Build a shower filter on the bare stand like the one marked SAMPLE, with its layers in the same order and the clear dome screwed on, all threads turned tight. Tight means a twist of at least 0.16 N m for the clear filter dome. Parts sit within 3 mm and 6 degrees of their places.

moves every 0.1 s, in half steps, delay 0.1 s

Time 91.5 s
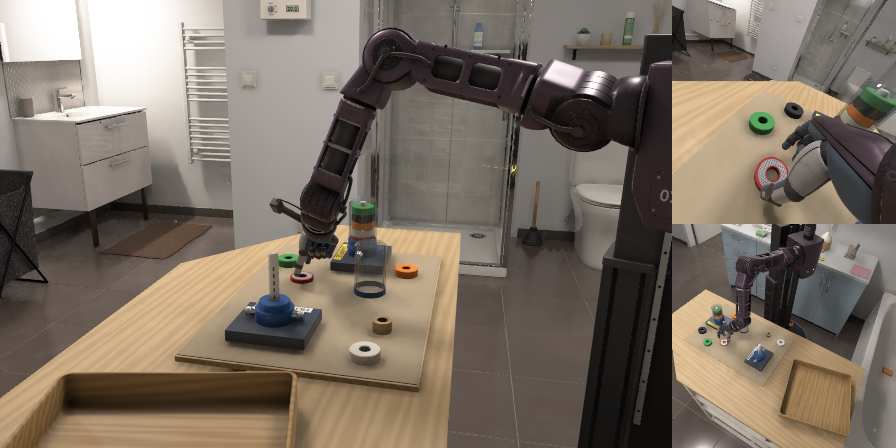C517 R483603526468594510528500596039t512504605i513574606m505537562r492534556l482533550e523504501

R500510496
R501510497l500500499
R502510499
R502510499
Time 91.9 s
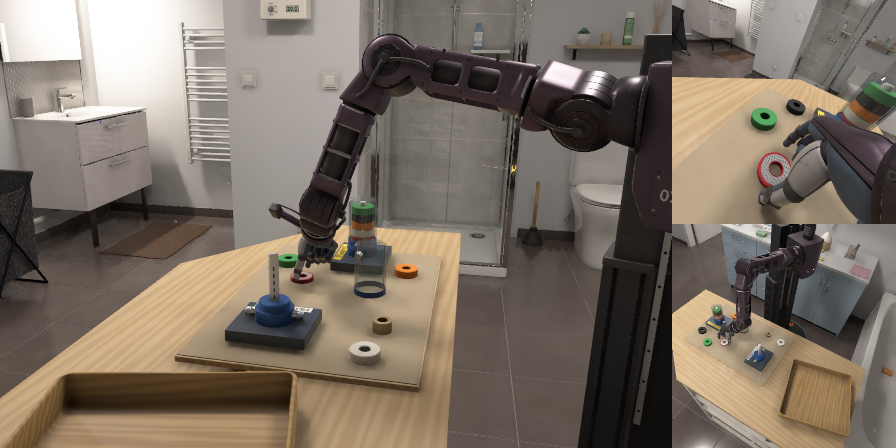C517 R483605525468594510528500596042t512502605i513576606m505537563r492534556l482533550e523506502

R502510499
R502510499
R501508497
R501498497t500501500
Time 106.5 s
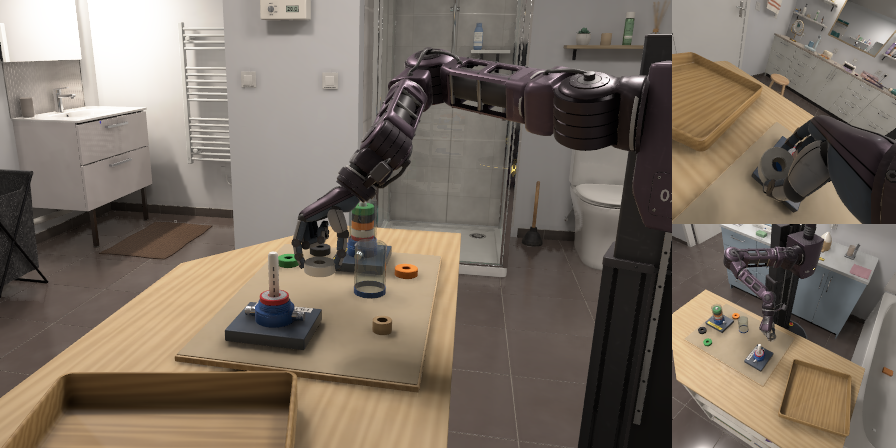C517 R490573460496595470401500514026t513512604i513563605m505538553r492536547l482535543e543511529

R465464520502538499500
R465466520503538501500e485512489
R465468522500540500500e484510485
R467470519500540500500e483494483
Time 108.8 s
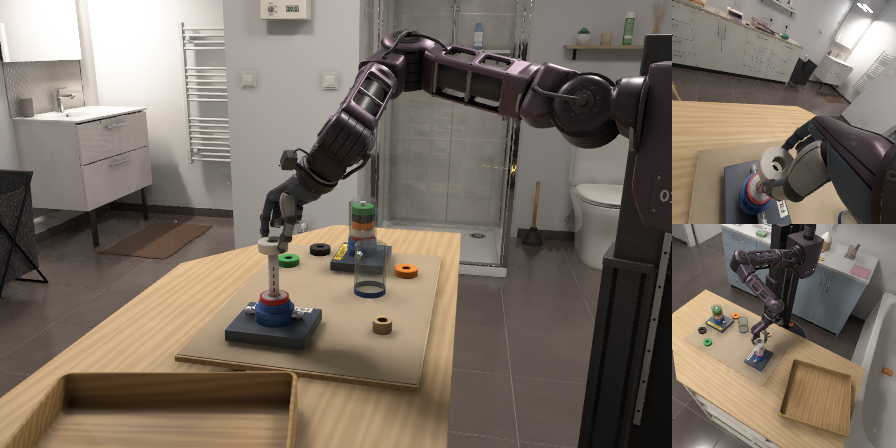C517 R475571469475595483443500582026t514512604i513563605m505538553r491536547l482535543e529503512

R501518497e493504492
R501528497e492506490
R502538499e491508488
R502544499e489514487
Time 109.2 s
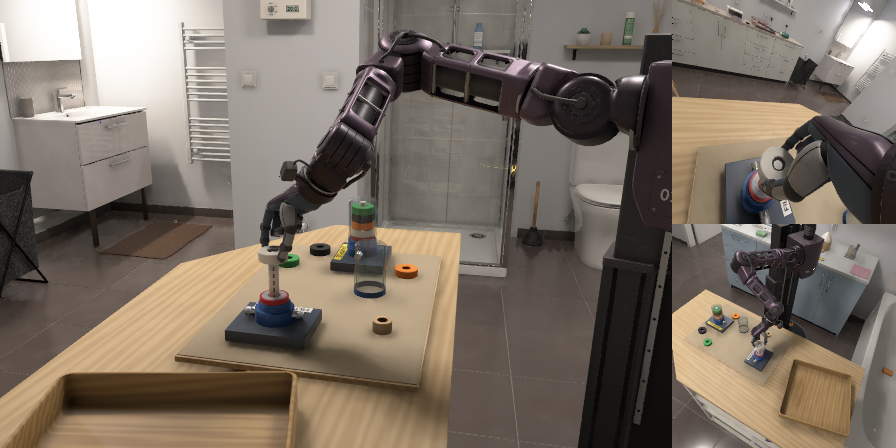C517 R475577469475595483443500582026t514512604i513563605m505538553r491536547l482535543e528504510

R502544499e489514489
R502544499e489520489
R502542499e491528493
R502530499
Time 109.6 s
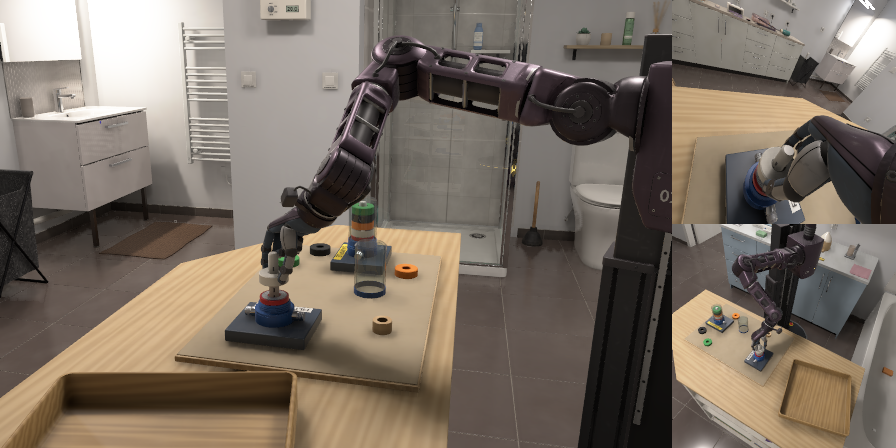C517 R474587469475595483443500582026t514512604i513563605m505538553r491536547l482535543e526509507

R502520499
hold
hold
hold
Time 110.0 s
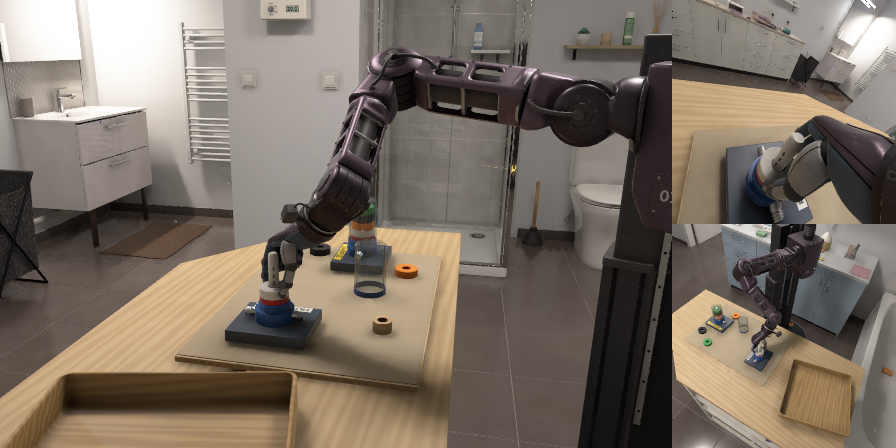C517 R474589469475595483443500582026t514512604i513563605m505538553r491536547l482535543e525511507

Rt500507499i500493499
Rt501500500i500499500
Rt500498500i500502500
R502496499t500496500i500504500
R502480499500504500500t499490500i500512500m500499502r500500501l500500501e501482497
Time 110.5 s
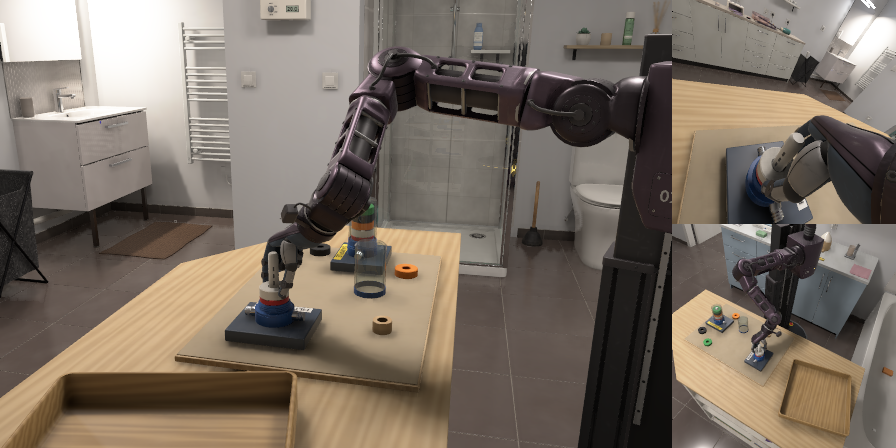C517 R474589469475595483443500582029t514510604i513565605m505538553r491536547l482535543e525511507

R504460499500512500500t499488500i500515500m500500505r501497503l501498502e500466489
R504436499500520500500t499492500i500511500m500500505r500499504l500498504e502438478
R506418500500526500500m500500505r500498504l500499503e506414466
R516412509502532499500m500500504r500500505l500500502e515400460
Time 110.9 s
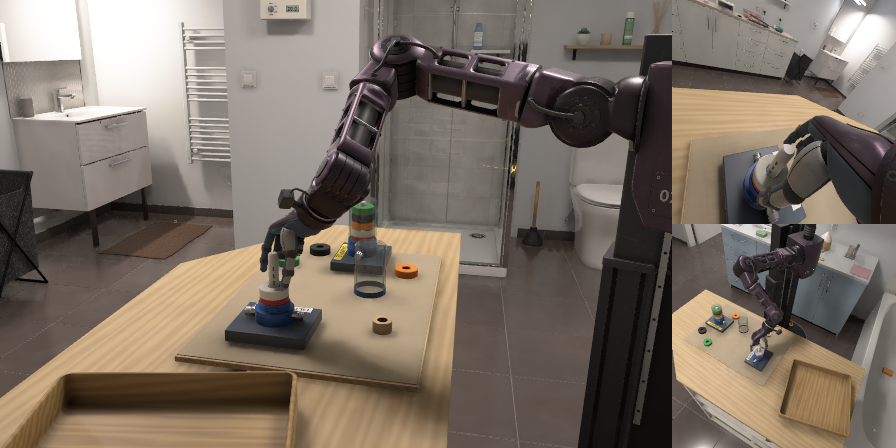C517 R475577470473595486454500589047t513499604i513579605m505537558r492534551l482533546e526499503

R528422522502536499500m500499504l500501503e524402463
R544444541500538500500r500500503e531408464
R557470555500538500500l500500501e535416463
R569494568500538500500r500500501l500500501e532436473
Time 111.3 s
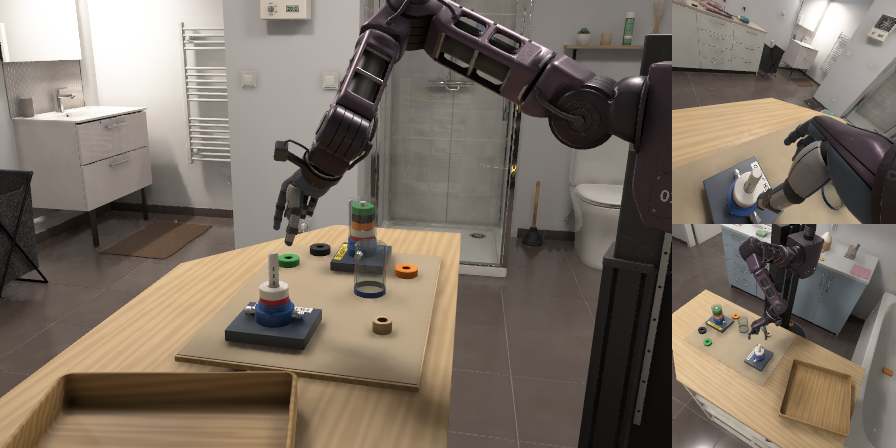C517 R481566476470595492475500597047t513499604i513579605m505536562r492534555l482534549e532479496

R576510576502538499500
R579518577502536499500
R579522577500534500500l501499501
R579522577499534498500e520498535
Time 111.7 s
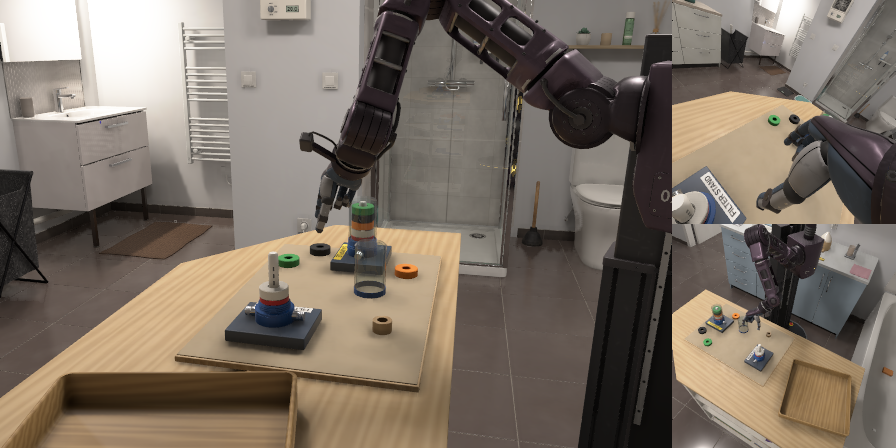C517 R496568491469595500501500600047t513499604i513579605m505536562r492534555l481534549e537473497

R580522576501534497500
R579522577502534499500
R579522577502534499500
R578522575500534500500
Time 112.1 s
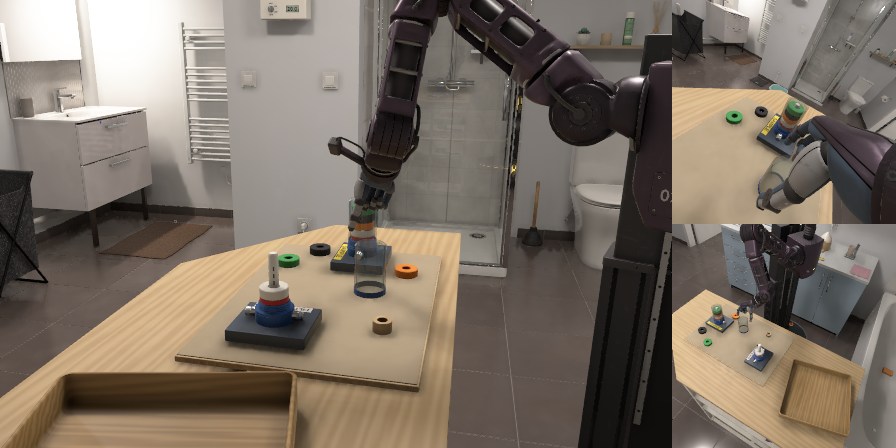C517 R512573508470595507525500597047t513499604i513579605m505536562r492534555l482533550e541473503

R577522573499534498500
R575530572501536497500
R568542566502536499500e485526512
R555558554502536499500e470544511
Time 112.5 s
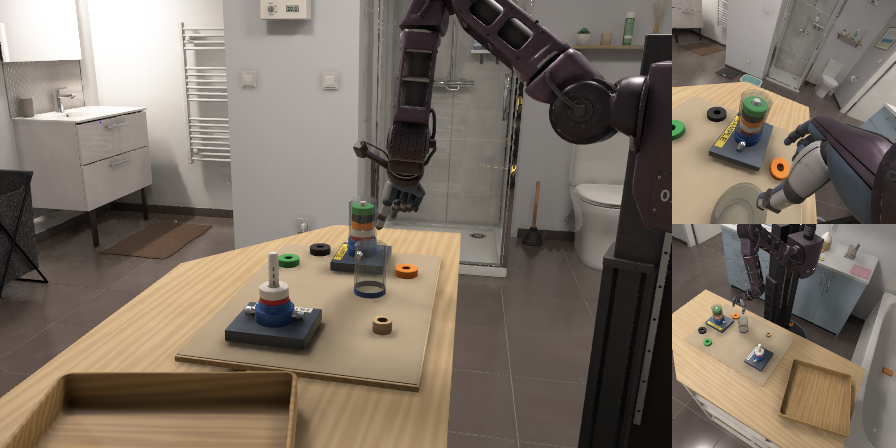C517 R528578523473595514548500588047t513499604i513579605m505536562r492534555l482533550e542475507

R543566539502536499500
R526570522502532499500
R514568510500526500500
R507558502500520500500
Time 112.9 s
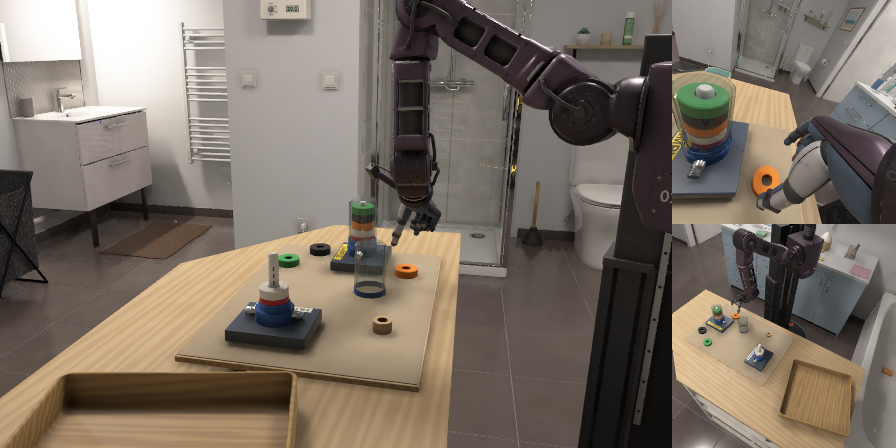C517 R535592531477595521567500574047t513499604i513579605m505536562r492534555l482533550e535488510

R502546499500514500500
R501524497
R501508497500502500500
hold
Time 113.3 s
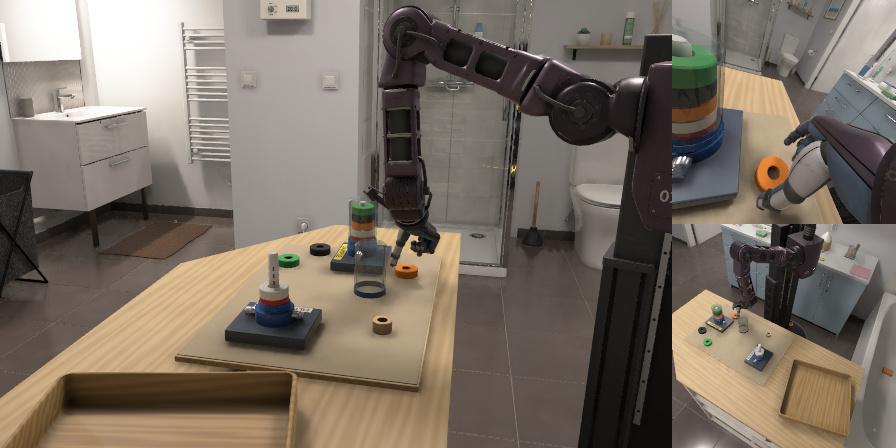C517 R536600531479595522573500568047t513499604i513579605m505536562r492534555l482533550e533494512

hold
hold
R500506496t500512500i500488500
R500512496
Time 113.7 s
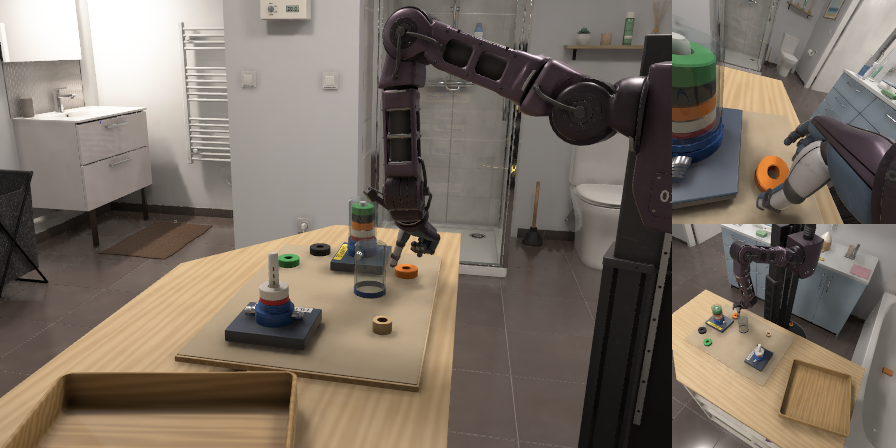C517 R536600531479595522573500568043t512501605i513577605m505536562r492534555l482533550e533495512

R500520496t500511500i500489500
R499524498t500509500
R501520497t500502500i500495500
R502512499t500497500i500496500
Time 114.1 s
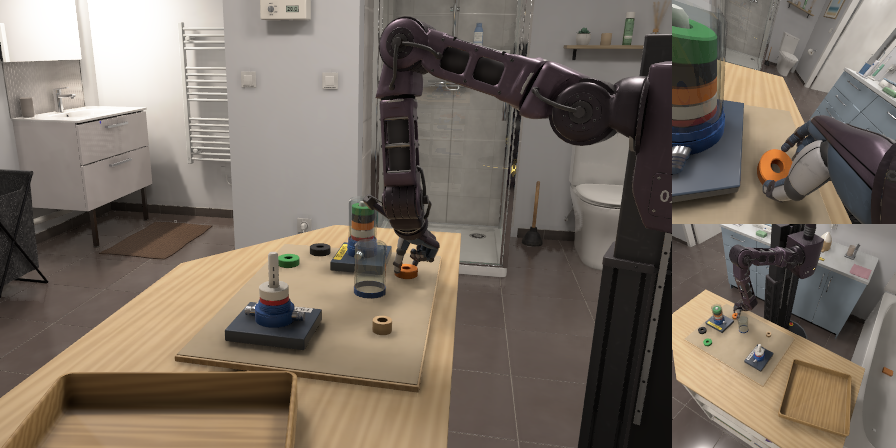C517 R535605531479595522573500568026t513513605i513567605m505536562r492534555l482533550e531499512

R502506499t500501500i500494500
Rt501509499i501491499m500500498r500500498l500500498
R501500497t501515498i501489498m500500497
Rr500500497l501500498
Rt500517497i501487497m500500497l501500498
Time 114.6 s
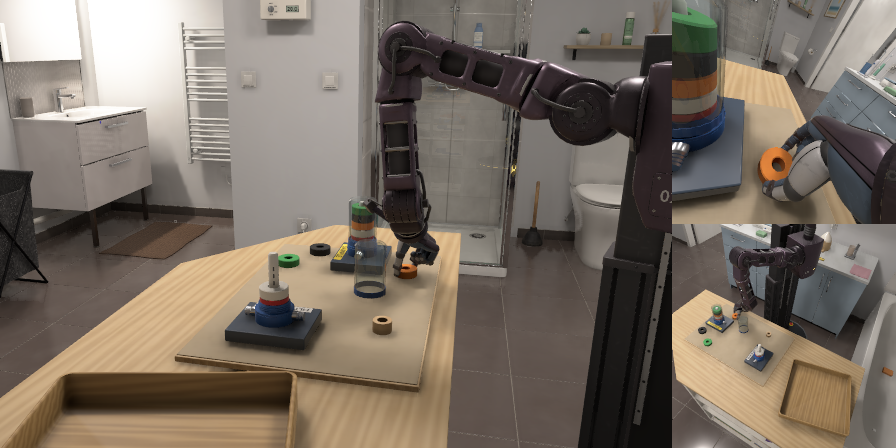C517 R535606531479595522573500568025t513512604i513563605m505536559r492534553l483533548e531500512

Rm500500497r500500498
Ri502486497r500500498l500500498
Rt501514498m500500497r500500498l500500498
hold
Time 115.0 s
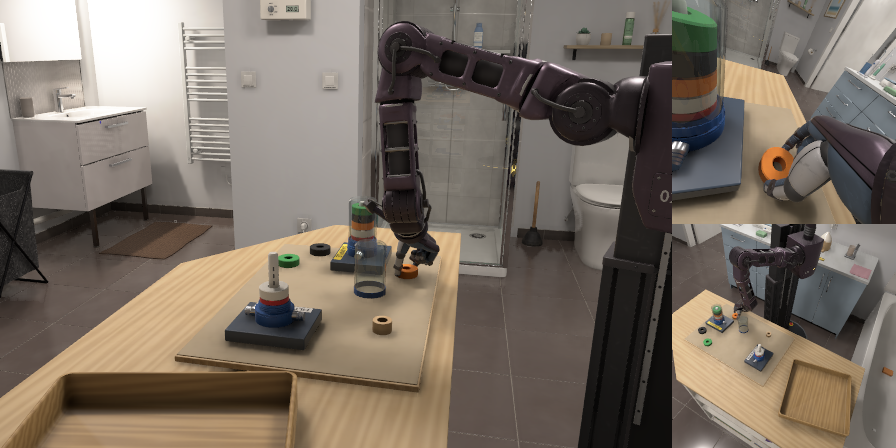C517 R535606531479595522573500568025t512513604i513564605m505536556r492534551l482533546e531500512

R501488497500498500500m500500497r500500498l500500498
R501466497500494500500
R501440497500488500500
R499418498500482500500t501515498m500501499r500501498l500501499
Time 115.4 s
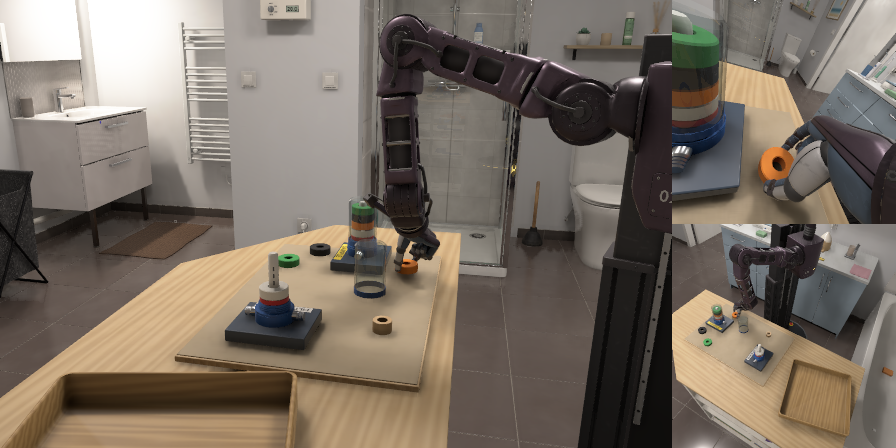C517 R535599531479595521570500571025t512513604i513564605m506536554r492534549l482533544e533493511

R491406488500476500500
R480404476500472500500
R464416460500472500500
R446434443500472500500t502515498m500501500r499501499l500501500
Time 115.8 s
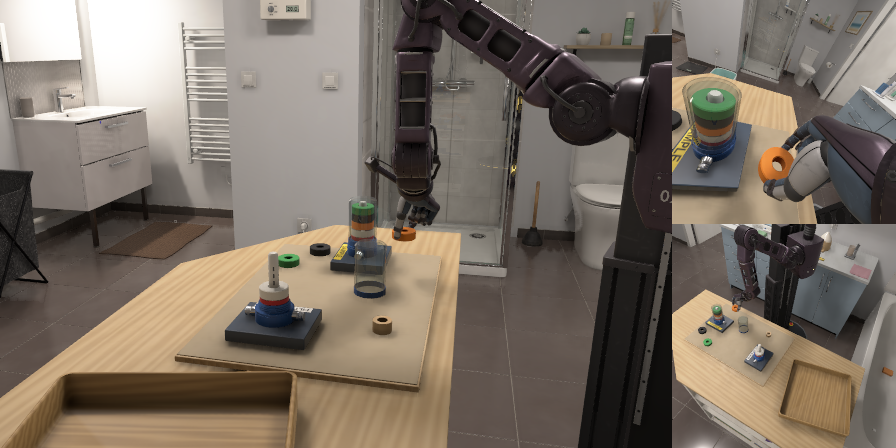C517 R530579525475595516554500584025t512513604i513564605m505537553r492535548l482534543e541475506

R433454431502472499500
R429470426500474500500
R428478425501476502500
R428480423501476502500
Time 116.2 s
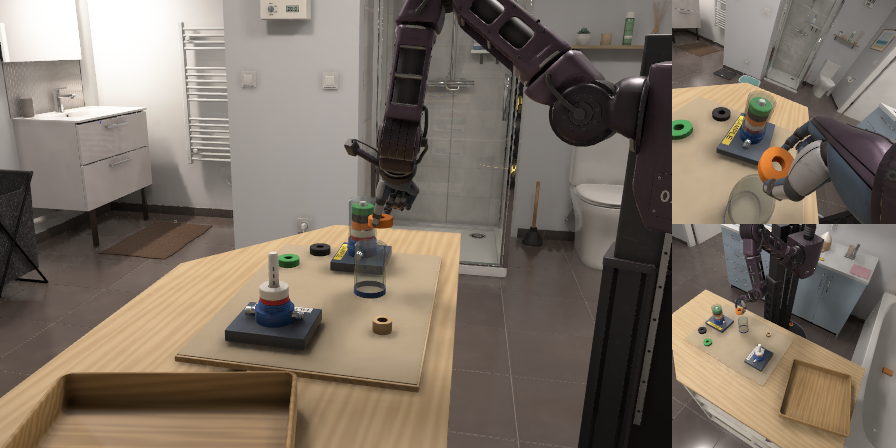C517 R515573510472595512537499593026t513513605i513564605m505538553r491535547l482535543e541472502

R428482423500476500500
R428482423498476501500
R425480422498476501500
R428480425499476503500e474504454
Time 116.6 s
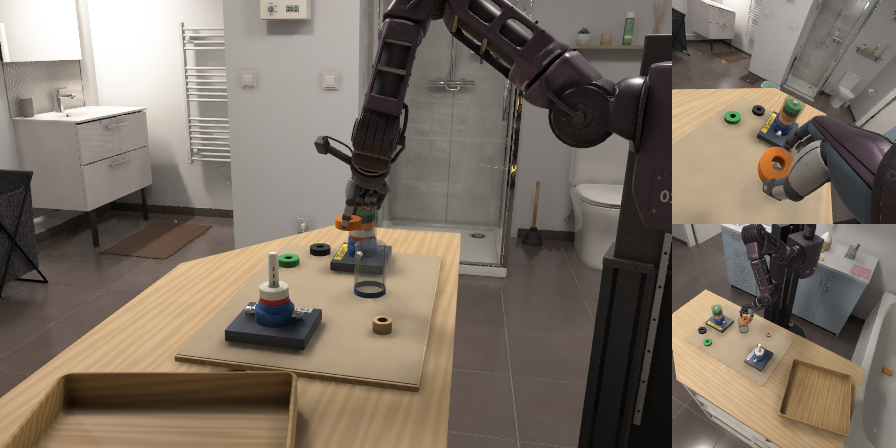C517 R499569494471595507522500598026t513513605i513564605m505538553r491535547l482535543e536475498

R426480423501476502500e475502445
R427480421501476502500e476506449
R431480426498478501500e480504443
R434482433498478501500e484502446
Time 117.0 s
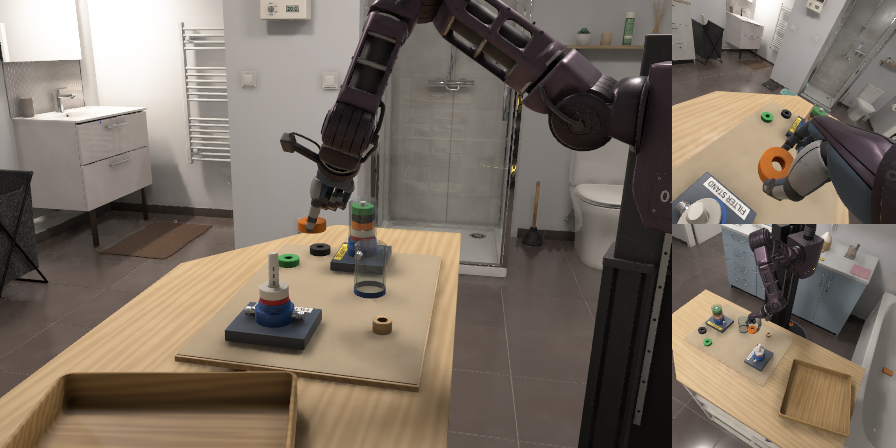C517 R486566480470595503507499600026t513513605i513564605m505538553r491535547l482535543e531476486

R443488440498478501500
R453502449498480501500
R465516464499482503500
R482528481501486502500
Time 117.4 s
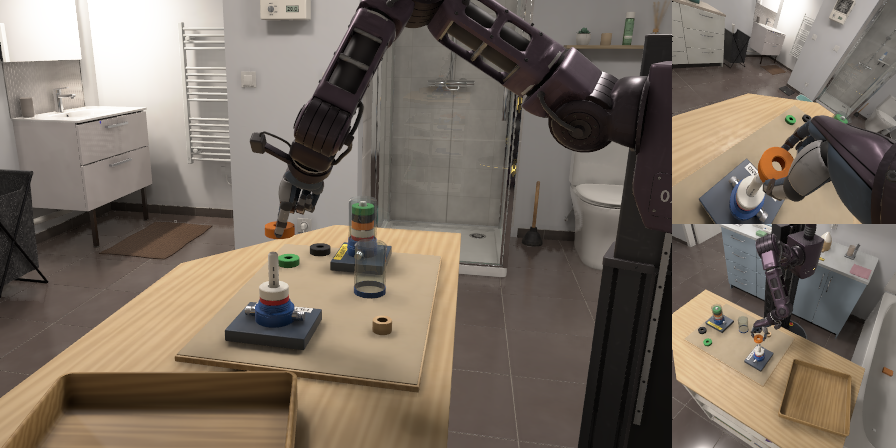C517 R476566470470595498493500600026t513513605i513564605m505538553r491535547l482535543e528479479

R495526491501490502500
hold
hold
hold
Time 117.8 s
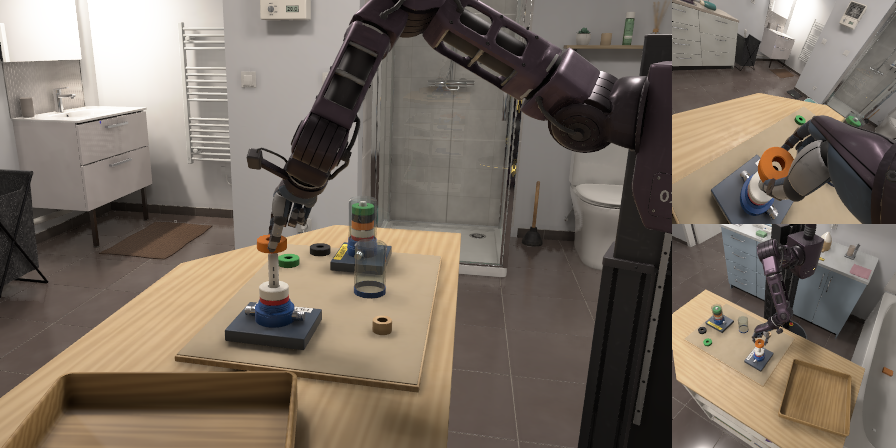C517 R475569469469595497489500599026t513513605i513564605m505538553r491535547l482535543e526481478

hold
hold
R503504501
R503508503
R503510503
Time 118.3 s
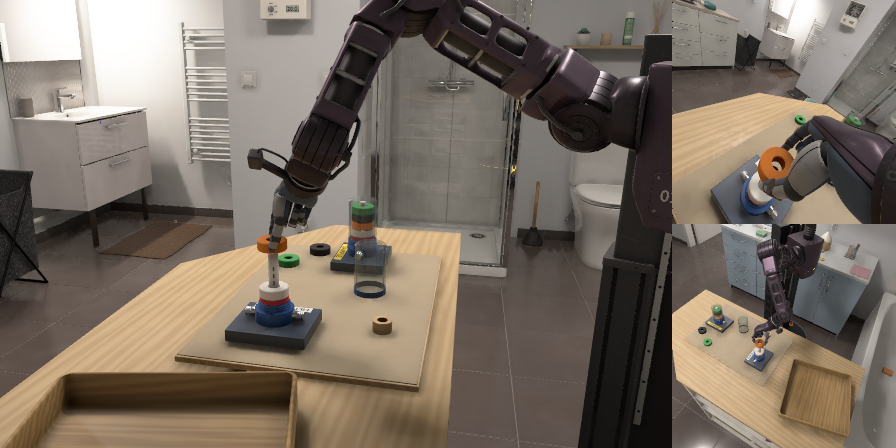C517 R475570469469595497489500599026t513513605i513564605m505538553r491535547l482535543e526481478

R503512501
R502514499
R502518499
R502530499
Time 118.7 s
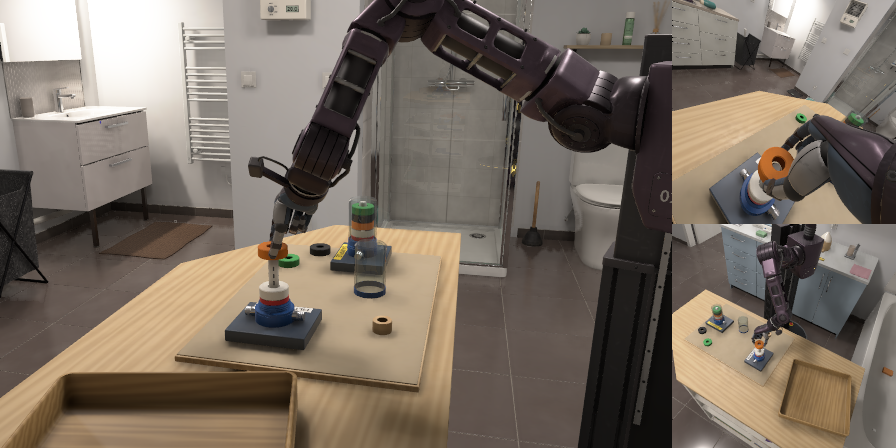C517 R475574469469595497489500599026t513513605i513564605m505538553r491535547l482535543e525483478

R502542499
R502548499
R502546499
R502532499
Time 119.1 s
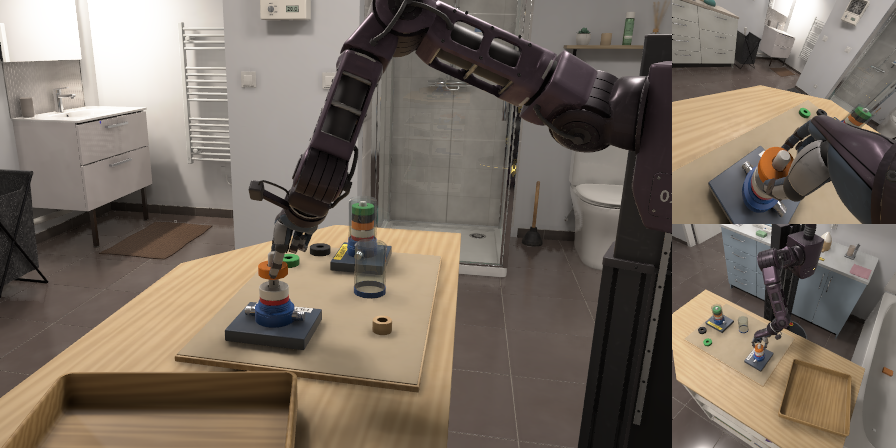C517 R475583469469595497489499599026t513513605i513564605m505538553r491535547l482535543e521490475

R503518501
hold
R504500499
hold
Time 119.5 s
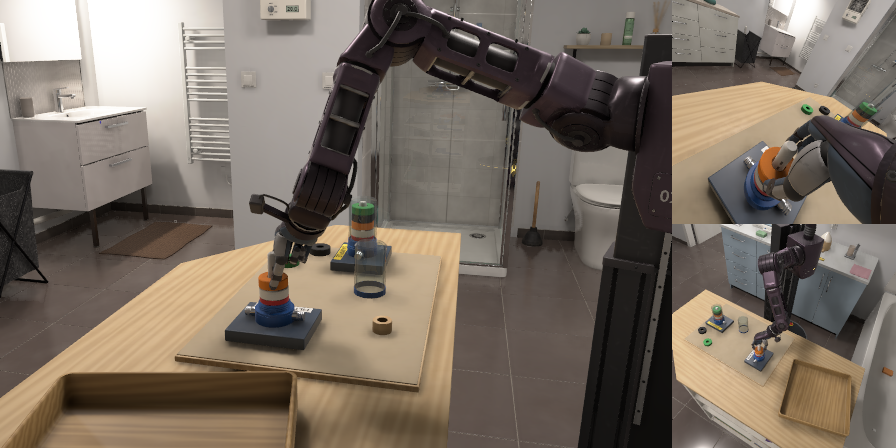C517 R475585469469595497489500599026t513513605i513564605m505538553r491535547l482535543e521491475

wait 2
Rt500508499i500493499
Rt499500500i500499500
Rt500498500i500502500
R502496499t500496500i500504500
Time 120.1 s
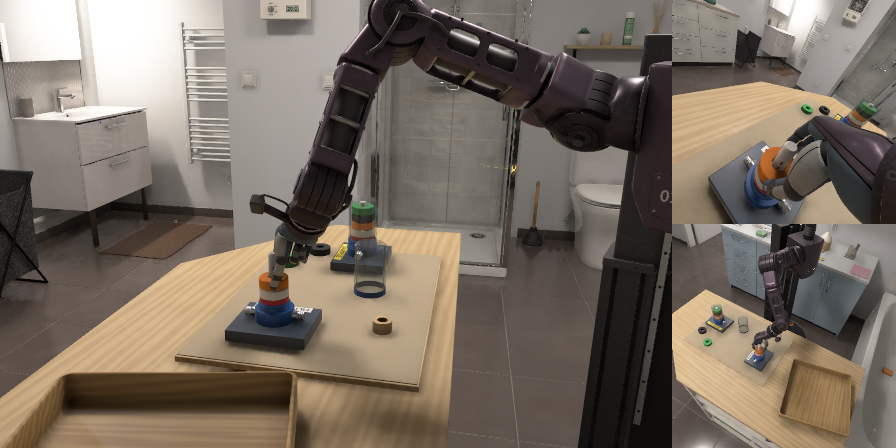C517 R475585469469595497489500599028t513511605i513565605m505538553r491535547l482535543e521491475

R503482501500502500500t500490500i500511500m500499502r500500501l500500501
R503462501499506498500t500487500i500514500m500499505r501498503l500499503
R503436501499508498500t500491500m500498506r500499505
R502416506499512498500i500505500m500499506r500499503l501499504
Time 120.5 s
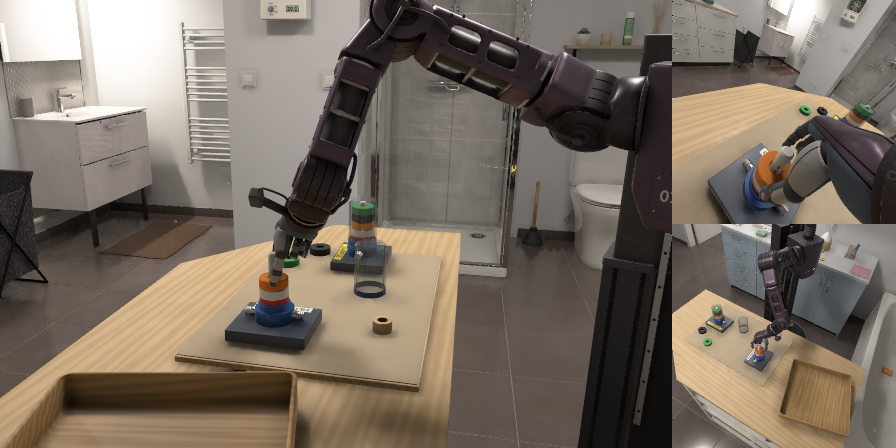C517 R475580469470595497492500600044t513501605i513577606m505537556r492534549l481534545e523487477

R506408521500514500500m500500504r500500502l500500503
R509412546499518498500m500501503r500500502
R515442573501518497500e532464545
R517472594501518497500r500500502l500500501e527478549
